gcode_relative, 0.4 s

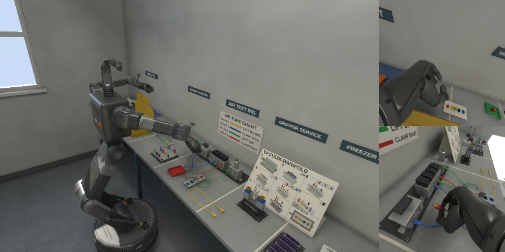R 507 -287 98, 45 9 -89, 5 -100 -8, 0, tips 18 37 106, 18 56 108, 6 45 63, -10 43 56, -22 42 51. L 515 446 370, 39 -66 -64, -86 -51 -1, 7, tips 18 -31 107, 18 -63 108, 6 -43 74, -10 -41 66, -21 -39 60. Base. Camera -372 -1340 924, 55 73 -41, 81 -59 3

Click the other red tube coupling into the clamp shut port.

T1 G91 G1 X27.2 Y7.5 Z-52.0 A0.1 B-0.1 C-1.5 S0.3
T2 G91 G1 X0.4 Y0.4 Z-0.3 A0.0 B0.0 C0.0 S7.8
